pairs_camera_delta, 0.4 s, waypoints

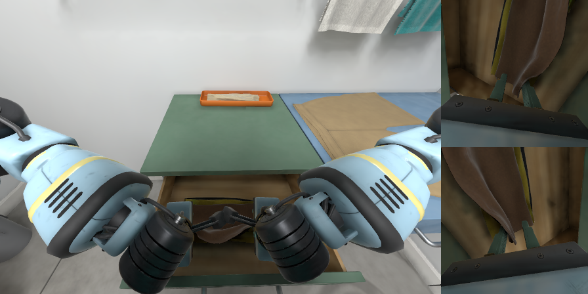R 99 199 400, 2 35 94, 6 -94 34, 32. L -85 206 396, -1 33 94, 6 94 -33, 32. Base. Head 0 45. Camera 1155, 0 -71 -71

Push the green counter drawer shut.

R: position x=+0 y=-2 z=-13 rotation rx=-1.6 ry=+1.1 rz=+1.1 | L: position x=+0 y=-2 z=-13 rotation rx=-1.6 ry=-1.3 rz=-0.9 | base forward=+0 left=+0 turn_left=+0.0 | head pan=-0.1 tilt=-0.2
